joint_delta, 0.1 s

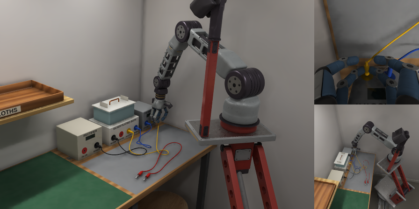R joints -21 63 91 2 23 -111, 731 225 52, 4 4 -100, -64 76 0, 30, tips 18 -23 131, 18 23 131, -18 11 145, -18 -11 145. Torso joints 581. Base. Camera -1076 689 861, 91 -23 -35, -23 -97 5

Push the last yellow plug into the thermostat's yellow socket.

R497499500500496548499t500500500i500500500m500483492r500518491 B500500500
